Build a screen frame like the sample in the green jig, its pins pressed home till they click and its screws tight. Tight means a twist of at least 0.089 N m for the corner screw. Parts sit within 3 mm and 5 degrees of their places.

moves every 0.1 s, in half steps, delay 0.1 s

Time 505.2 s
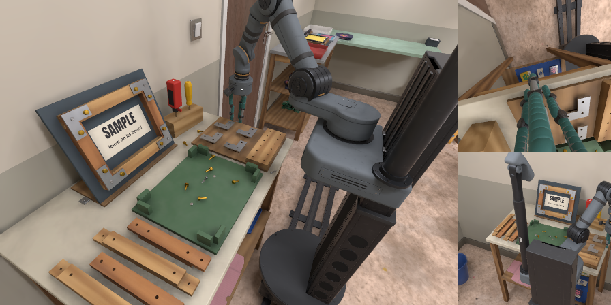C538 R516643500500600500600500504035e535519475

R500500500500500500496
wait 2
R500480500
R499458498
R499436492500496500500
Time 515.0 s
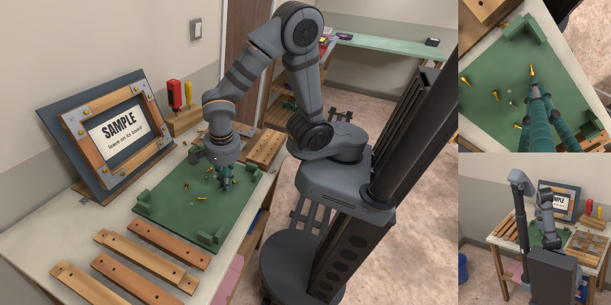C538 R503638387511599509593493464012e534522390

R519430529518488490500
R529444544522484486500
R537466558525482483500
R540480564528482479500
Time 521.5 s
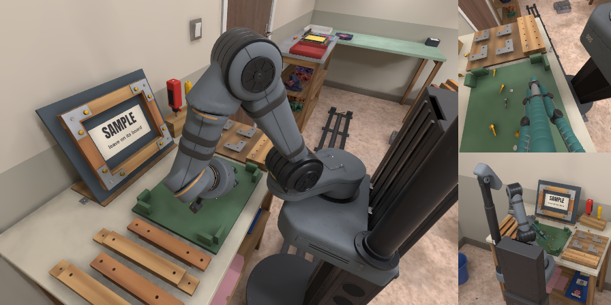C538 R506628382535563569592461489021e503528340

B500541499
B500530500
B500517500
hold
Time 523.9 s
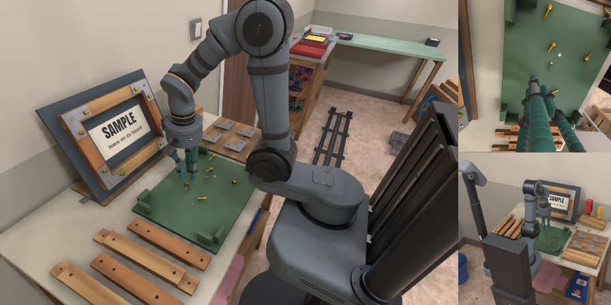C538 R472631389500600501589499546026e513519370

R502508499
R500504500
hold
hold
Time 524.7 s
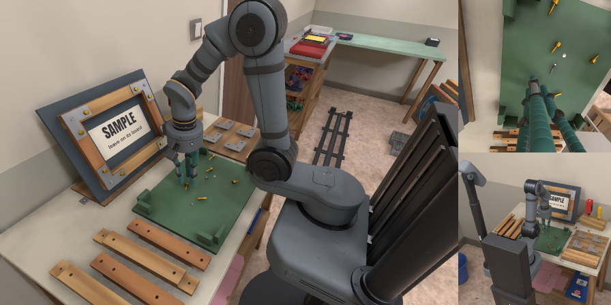C538 R472635389500600500588500547026e511520371

R499524503
R502514499
R500504500501500502488
hold
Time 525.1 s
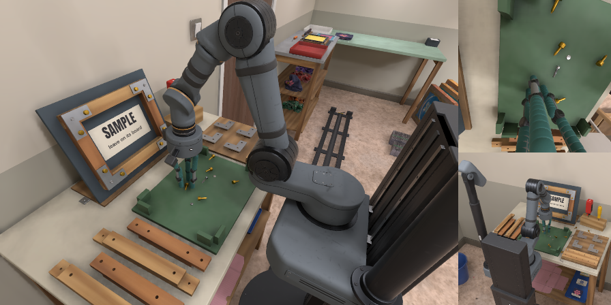C538 R471640389500600500589500546025e507522373

R500502500
R500502500
hold
hold
R500480500
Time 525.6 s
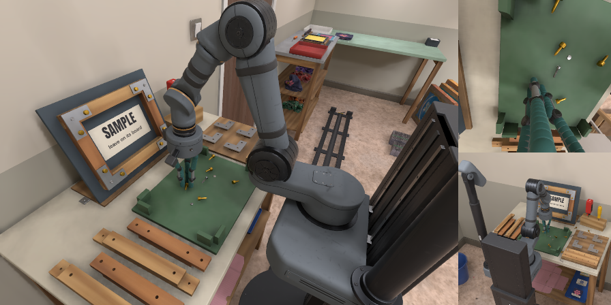C538 R471640389499600500589500546016e507522373

R503456501501502497500
R518434512505510491500
R538426528511520485500
R567442552519530477500
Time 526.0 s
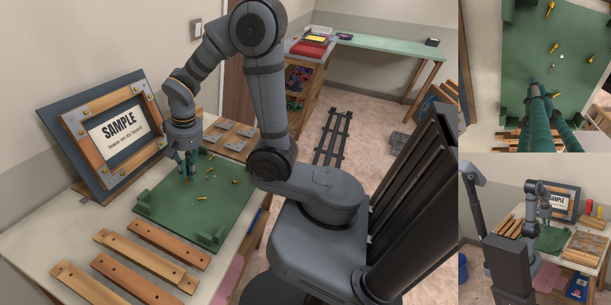C538 R473631390502600502590497543016e513520371

R594464569525538472500
R606484577531544470500
R611494579535546470500
R612498581541546470500
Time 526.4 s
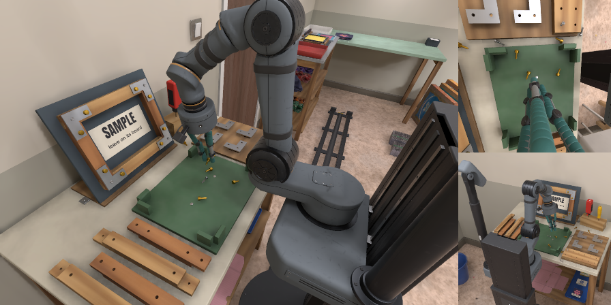C538 R491622404522596515596476515016e518519369

R611498579544544471500
R609498580547540474500
R606498577547536478500
R601504570542530482500
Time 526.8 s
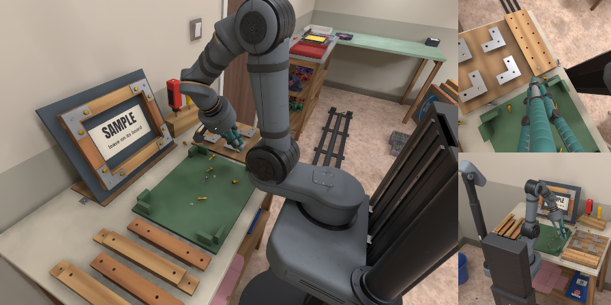C538 R515622422548582532587459473016e514520374

R587514563537522485500
R559526543526514489500
R533534523517510493500
R514528507
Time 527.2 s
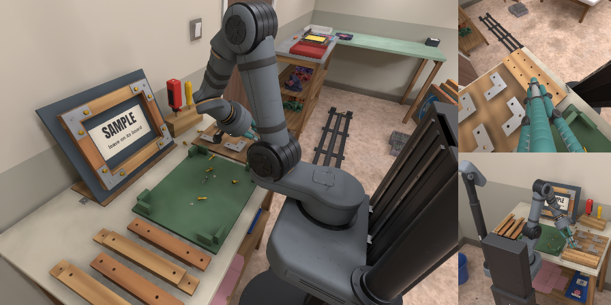C538 R534625435563566541575461447016e508524386

R503518501
R502510499
hold
hold
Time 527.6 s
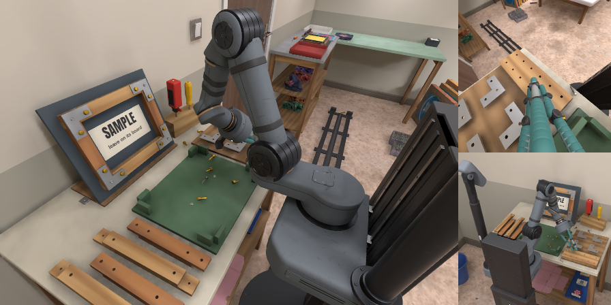C538 R535629436565563542574462444016e503528391

hold
hold
R501506502
R503512501
R502512499
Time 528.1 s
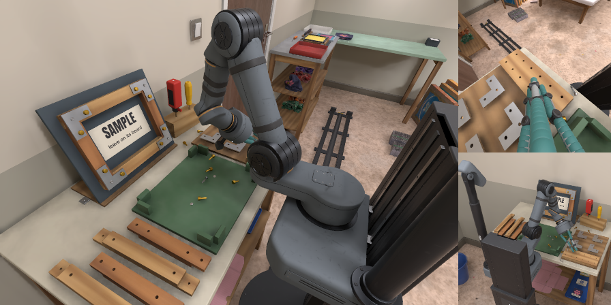C538 R536630436565564542574462445016e503528391

R497510499
R492504497
R491500495
R491498495
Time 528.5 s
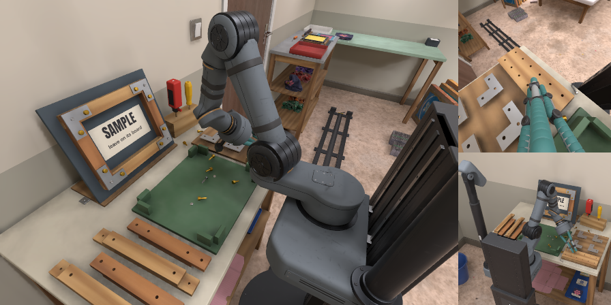C538 R535632436565564542574462445016e501529392

R491498495
R491500495
R491504495
R491506495
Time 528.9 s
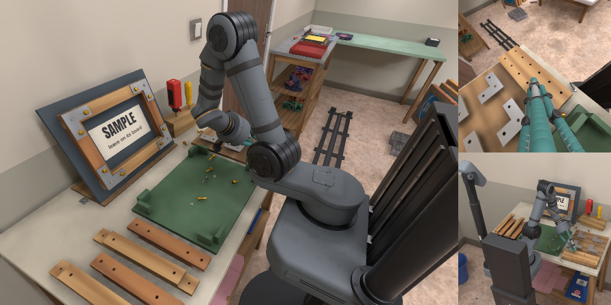C538 R533632435565564542574462445016e500529391

R494506496501500502500
R497506499
hold
hold
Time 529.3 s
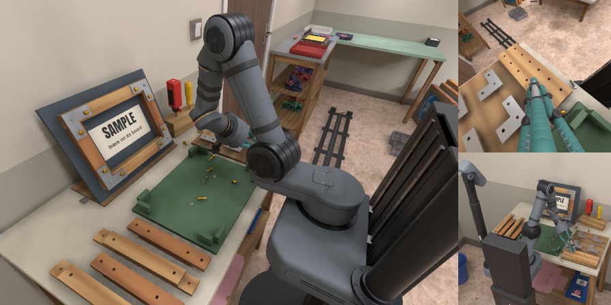C538 R532633434564564543574462444016e499530391

hold
hold
hold
hold
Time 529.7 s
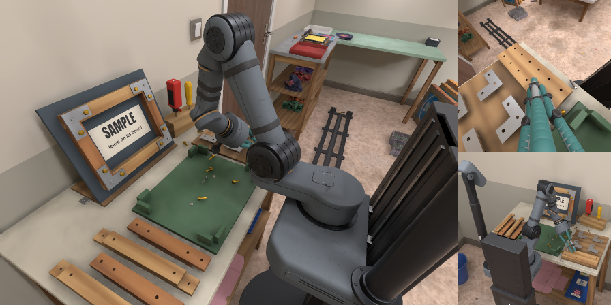C538 R532633434564564542574462444016e499530391

hold
hold
hold
hold
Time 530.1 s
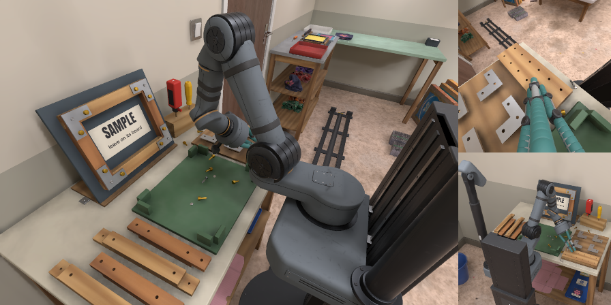C538 R532633434564564542574462444016e499530391

hold
R500500500500500500510
hold
hold
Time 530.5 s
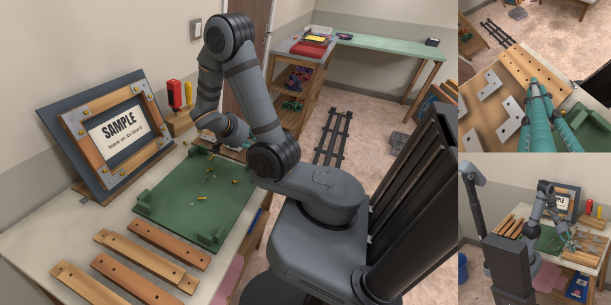C538 R532633434564564542574462444018e499530391

hold
R500500500
R500488500
R500470500500500500518
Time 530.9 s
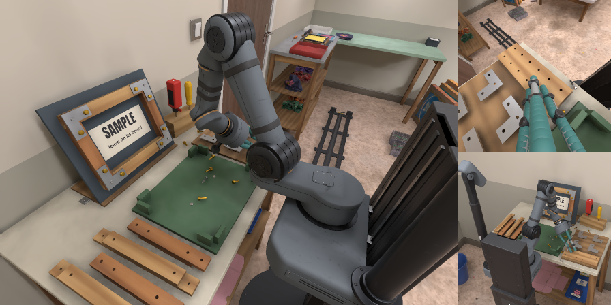C538 R532633434564564542574462445026e499530391

R507462491505508511500
R518464475510522528500
R527476467510530539500e587458433
R527490465509534542500e572472424
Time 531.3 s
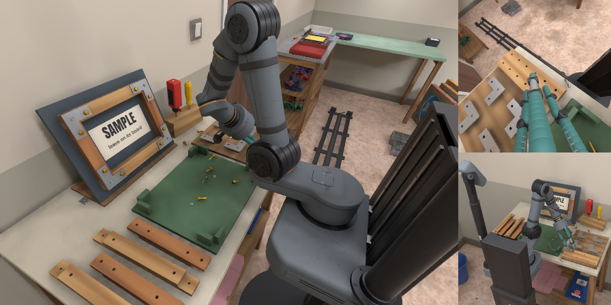C538 R535625431558571539572476435042e510523383

R522496465509538542500e558484426
R522500465507542543500e548488432
R525502466503546542500e538492441
R527502467501550543500e526496452
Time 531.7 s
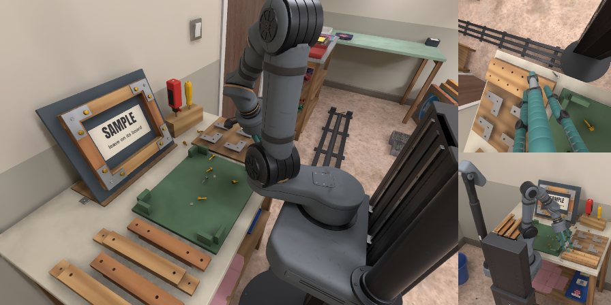C538 R541625423542586528553502415044e524518367

R525504468499552539500e512498467
R525506466496552536500e504500488
R524512464493554535500e503500507
R523522467491554534500e508502529
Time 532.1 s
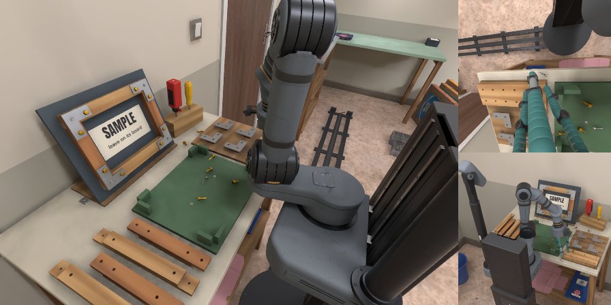C538 R546626415521597514515511402044e528517359

R519532473487550531500e519504546
R512538482489542524500e527508554
R505536487492530516500e527510545
R502524495496514506500e516510524
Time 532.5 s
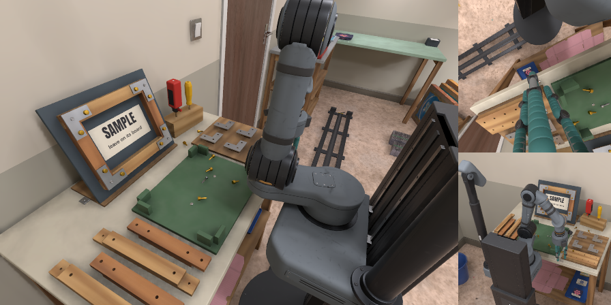C538 R550633410502600502478502402044e532518368

R501514497e506506508
R501508497e503504501
R500502500500500500500e502504499
R500500500
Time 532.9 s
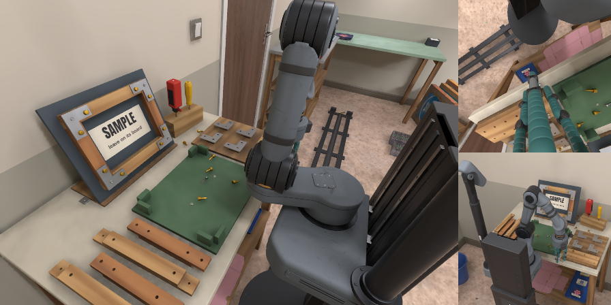C538 R550636410500600501475501403044e534520371

hold
hold
R497512499500512500500
R494526500499524498500
R496528502499520498500
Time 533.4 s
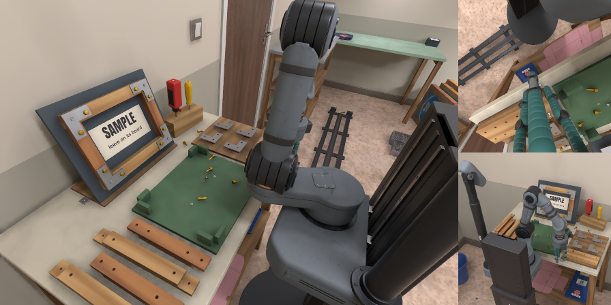C538 R550637409500600501471501404044e534520372

R498524501500508500500
R500516500e507510506
R500508500e506508498
hold
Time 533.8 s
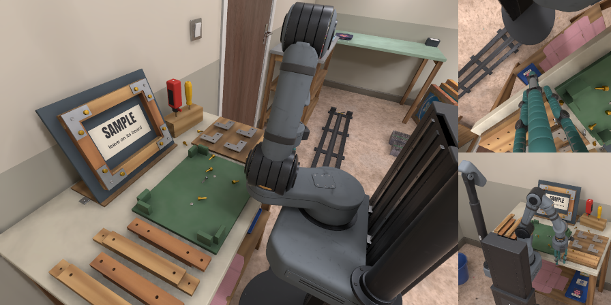C538 R549642410500600500463500407044e536522376

hold
hold
R500500500500500500487
hold
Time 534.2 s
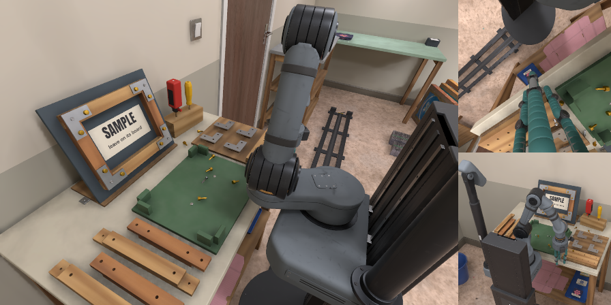C538 R549643410500600500463500407044e536522376

hold
hold
hold
hold
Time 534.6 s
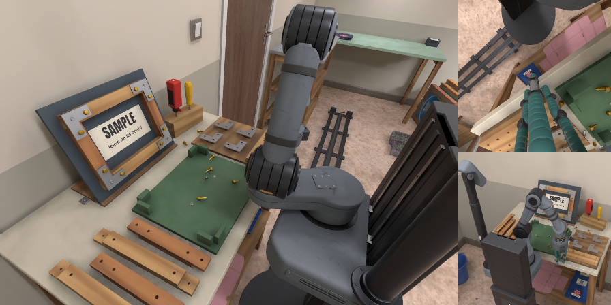C538 R549643410500600500463500407035e536522376

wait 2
R500480500
R500460500500498500500
R497450497500480500500
R492452497500460500500
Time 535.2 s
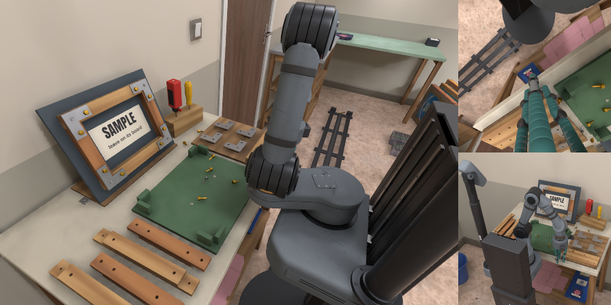C538 R549638410500600501463501407035e535521372

R486458493498446501500
R480468489498436501500
R476476489500432500500
R472482486500432500500
